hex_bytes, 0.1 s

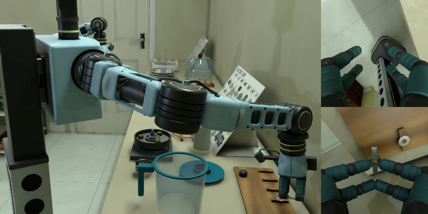R 350 464 691, 14 99 -6, 45 -1 89, 9, tips 19 -12 108, 19 13 109, -19 6 108, -19 -5 108. L -270 306 1441, 0 100 0, 85 0 -53, 42, tips 18 29 131, 19 -29 131, -19 -29 131, -19 29 131. Base. Camera 521, 1 31 95, 100 -2 0

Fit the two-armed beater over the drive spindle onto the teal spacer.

8A284E75C7E77FD763FFF8008008008008008008008008008008008008008008008008008009E7800800800800800800800800800800800800800800800
